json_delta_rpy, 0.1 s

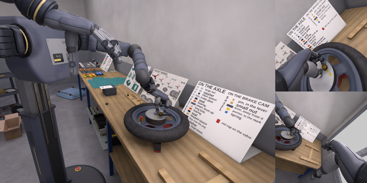R 470 -241 459, 21 15 -97, 79 55 26, 96, tips 15 -11 124, 21 103 125, 4 105 126, -13 105 122, -28 103 103. L 590 162 151, 0 0 -100, -84 -55 0, 0, tips 3 -36 124, 27 -56 126, 7 -44 69, -10 -41 62, -22 -41 55. Base. Camera 694 -568 523, -29 89 -34, 95 32 2

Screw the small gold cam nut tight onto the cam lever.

{"left": {"grip": 0.08, "thumb": {"thumb_x": 4.1, "thumb_y": 1.7, "thumb_z": 0.1}, "index": {"index_x": -4.5, "index_y": -1.7, "index_z": 0.1}}}
